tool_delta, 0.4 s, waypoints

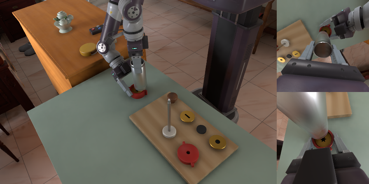R -78 646 665, 52 64 -56, -74 1 -67, 67. L -56 505 650, 0 100 0, -2 0 100, 55. Base. Camera 1452, -8 71 70, 99 11 0

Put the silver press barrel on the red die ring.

R500499500500500500491 L510506502500500500489 B500500500
